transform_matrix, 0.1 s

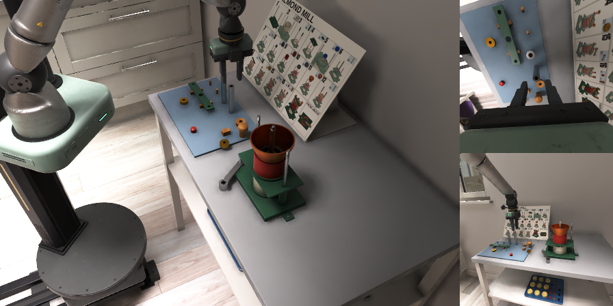R 471 319 143, 0 0 -100, 78 63 0, 36. Camera 821 -591 806, -26 66 -71, 93 36 -1
matrix: -0.625 0.780 0.001 0.471 0.780 0.625 -0.003 0.319 -0.003 -0.001 -1.000 0.143; gripper: 0.036

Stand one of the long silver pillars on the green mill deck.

matrix: -0.632 0.775 0.001 0.469 0.775 0.632 -0.003 0.322 -0.003 -0.001 -1.000 0.134
